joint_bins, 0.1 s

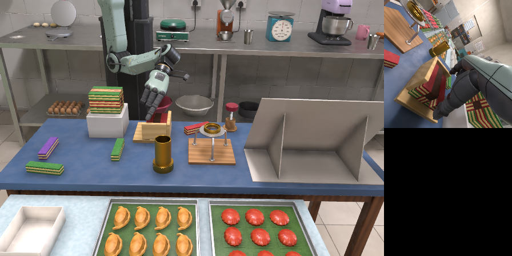R joints -57 -2 115 -52 -87 36, 460 252 84, 31 -32 -90, 95 12 28, 80, tips 20 -13 147, 20 120 150, 8 52 89, -13 49 79. Torso joints 659. Base. Camera 1510 513 602, -88 -8 -47, -11 99 3

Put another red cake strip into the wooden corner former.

130 130 126 129 130 127 177 128 128 128 128 128 128 128 128 128 128 128 128 128 128 128 128
